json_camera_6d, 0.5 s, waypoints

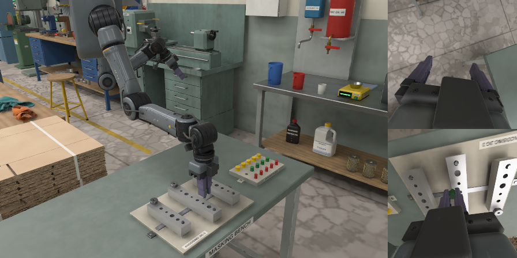R 36 210 1096, 2 92 39, -70 30 -65, 14. L -79 -313 1870, 56 69 46, 28 37 -89, 94. Base. Camera 1526, -2 -92 -39
{"right": {"position": [0.036, 0.210, 1.096], "rotation": [0.715, 0.258, -0.650, -0.699, 0.296, -0.651], "gripper": 0.014}, "left": {"position": [-0.079, -0.313, 1.870], "rotation": [0.783, -0.622, -0.018, 0.276, 0.372, -0.886], "gripper": 0.094}, "base": [0.000, 0.000, 0.000]}

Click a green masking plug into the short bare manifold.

{"right": {"position": [-0.044, 0.249, 1.008], "rotation": [0.715, 0.258, -0.650, -0.699, 0.293, -0.653], "gripper": 0.000}, "left": {"position": [-0.079, -0.314, 1.870], "rotation": [0.782, -0.622, -0.018, 0.277, 0.373, -0.886], "gripper": 0.094}, "base": [0.000, 0.000, 0.000]}
